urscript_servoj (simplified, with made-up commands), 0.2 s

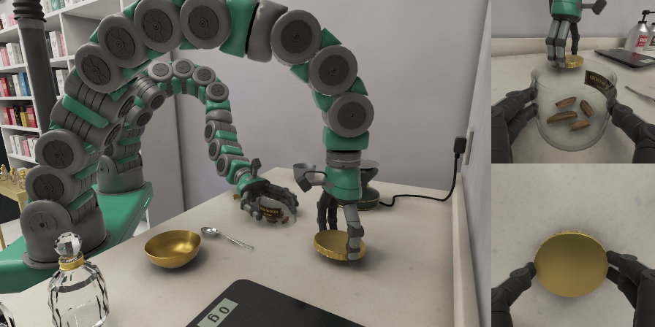R joints 3 12 13 17 -21 24 -103, 636 -405 31, 0 0 -100, -1 100 0, 85, tips 0 -54 145, 12 48 146, -12 48 146. L joints -28 12 24 33 116 14 -107, 549 -240 25, 36 -90 -25, -93 -37 0, 85, tips 0 50 145, 12 -52 146, -12 -51 147. Camera 411 -890 317, 10 96 -25, 99 -11 -3
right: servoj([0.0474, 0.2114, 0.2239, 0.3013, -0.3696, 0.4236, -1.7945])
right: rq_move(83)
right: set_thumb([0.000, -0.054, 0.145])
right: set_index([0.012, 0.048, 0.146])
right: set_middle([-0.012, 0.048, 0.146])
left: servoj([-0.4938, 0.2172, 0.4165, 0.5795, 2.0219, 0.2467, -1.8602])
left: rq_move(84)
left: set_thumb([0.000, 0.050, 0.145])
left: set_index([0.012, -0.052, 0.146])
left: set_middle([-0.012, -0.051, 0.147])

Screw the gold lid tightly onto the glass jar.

right: servoj([0.0424, 0.2078, 0.2219, 0.2933, -0.3656, 0.4374, -1.7993])
right: rq_move(115)
right: set_thumb([0.000, -0.019, 0.142])
right: set_index([0.012, 0.022, 0.144])
right: set_middle([-0.012, 0.023, 0.144])
left: servoj([-0.4932, 0.2175, 0.4166, 0.5795, 2.0197, 0.2475, -1.8592])
left: rq_move(114)
left: set_thumb([0.000, 0.019, 0.141])
left: set_index([0.012, -0.026, 0.145])
left: set_middle([-0.012, -0.022, 0.144])
